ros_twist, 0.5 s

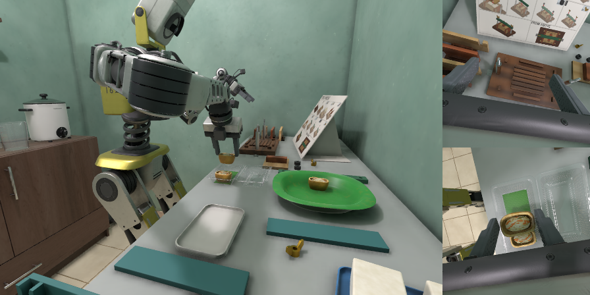R 300 -28 92, 3 42 -90, 100 -8 0, 56. L 314 501 248, 76 -4 -65, -4 -100 1, 110. Base. Camera 454 -725 275, -24 94 -23, 97 24 -1

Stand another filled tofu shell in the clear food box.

right_twist: {linear: {x: 0.000, y: 0.006, z: -0.089}, angular: {x: 0.00, y: 0.00, z: 0.02}}
right_gripper: {position: 0.055}
left_twist: {linear: {x: 0.000, y: 0.000, z: 0.000}, angular: {x: 0.00, y: 0.00, z: 0.00}}
left_gripper: {position: 0.110}
cmd_vel: {linear: {x: 0.000, y: 0.000}, angular: {z: 0.000}}
